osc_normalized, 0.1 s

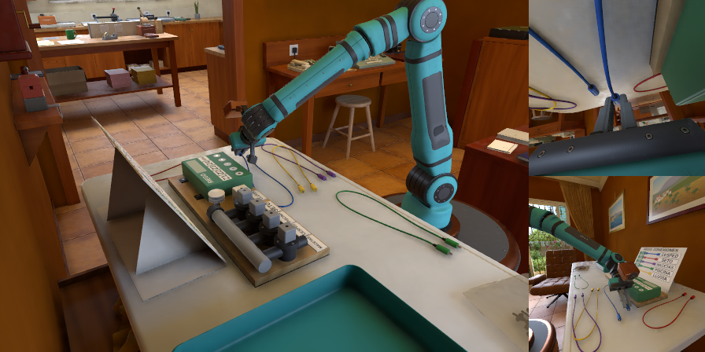R 742 -169 47, 13 -70 -70, 99 17 1, 12. Camera 980 999 558, -24 -86 -46, -96 27 -1

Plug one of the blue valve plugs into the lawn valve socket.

[0.000, 0.042, 0.117, 0.096, -0.034, -0.049, 1.00]
